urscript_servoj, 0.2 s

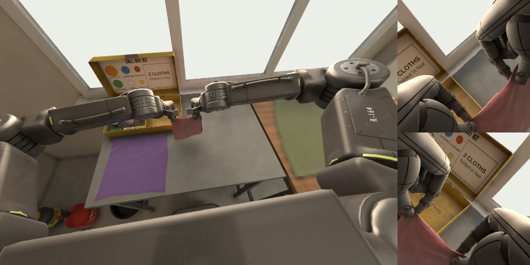R joints 92 39 -104 120 49 -62 86, 490 -47 168, -3 15 -99, 98 20 0, 0, tips 13 31 105, 14 44 105, 5 38 54, -8 35 48, -18 35 44. L joints 79 39 -88 119 46 -69 77, 490 40 167, -3 -16 -99, -98 21 0, 0, tips 14 -35 104, 14 -49 105, 6 -37 54, -8 -35 48, -18 -35 43. Torso joints 738. Base. Head -9 56. Camera 125 -10 596, 55 -8 -83, -15 -99 0
servoj([1.6114, 0.6867, -1.8101, 2.0959, 0.8494, -1.0741, 1.4935]) # right
rq_move(255) # right
set_thumb([0.013, 0.031, 0.105]) # right
set_index([0.014, 0.044, 0.105]) # right
set_middle([0.005, 0.038, 0.054]) # right
set_ring([-0.008, 0.035, 0.048]) # right
set_little([-0.018, 0.035, 0.044]) # right
servoj([1.3742, 0.6820, -1.5446, 2.0820, 0.8100, -1.2127, 1.3522]) # left
rq_move(255) # left
set_thumb([0.014, -0.035, 0.104]) # left
set_index([0.014, -0.049, 0.105]) # left
set_middle([0.006, -0.037, 0.054]) # left
set_ring([-0.008, -0.035, 0.048]) # left
set_little([-0.018, -0.035, 0.043]) # left
set_torso([0.738])
set_base([0.000, 0.000, 0.0000])
set_head([-0.1486, 0.9807])

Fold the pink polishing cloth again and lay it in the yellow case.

servoj([1.6106, 0.6889, -1.8107, 2.0938, 0.8502, -1.0705, 1.4906]) # right
set_thumb([0.013, 0.039, 0.102]) # right
set_index([0.015, 0.038, 0.103]) # right
set_ring([-0.008, 0.035, 0.049]) # right
set_little([-0.018, 0.034, 0.045]) # right
servoj([1.3744, 0.6784, -1.5450, 2.0778, 0.8104, -1.2126, 1.3514]) # left
set_thumb([0.013, -0.040, 0.102]) # left
set_index([0.014, -0.044, 0.103]) # left
set_little([-0.018, -0.034, 0.044]) # left
set_base([-0.009, 0.052, -0.0020])
